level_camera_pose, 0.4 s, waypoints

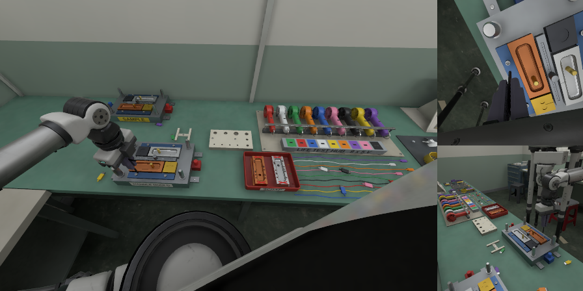R -293 461 278, 0 100 1, 21 -1 98, 4. Base. Head -22 52. Camera 585, 0 79 62, 100 0 0
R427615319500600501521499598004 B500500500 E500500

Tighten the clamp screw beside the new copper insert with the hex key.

R423617320500600500456499590000
